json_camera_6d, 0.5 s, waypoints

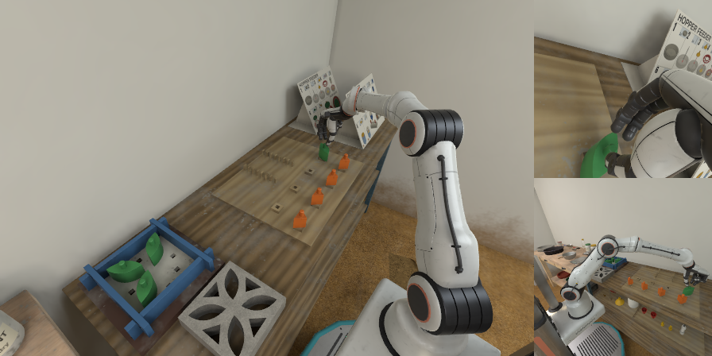R 274 -182 1202, -2 73 68, -28 -66 70, 28, tips 22 42 176, 34 92 178, 9 91 178, -14 57 93, -30 55 84. Base. Camera 736, 1 -78 -63
{"arm": {"position": [0.274, -0.182, 1.202], "rotation": [-0.960, 0.177, -0.215, -0.278, -0.658, 0.700], "gripper": 0.028, "thumb": [0.022, 0.042, 0.176], "index": [0.034, 0.092, 0.178], "middle": [0.009, 0.091, 0.178], "ring": [-0.014, 0.057, 0.093], "little": [-0.030, 0.055, 0.084]}, "base": [0.000, 0.000, 0.000]}

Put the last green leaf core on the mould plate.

{"arm": {"position": [0.275, -0.165, 1.215], "rotation": [-0.960, 0.177, -0.215, -0.278, -0.658, 0.700], "gripper": 0.016, "thumb": [0.021, 0.047, 0.176], "index": [0.034, 0.083, 0.178], "middle": [0.009, 0.082, 0.178], "ring": [-0.014, 0.057, 0.093], "little": [-0.030, 0.055, 0.084]}, "base": [0.000, 0.000, 0.000]}
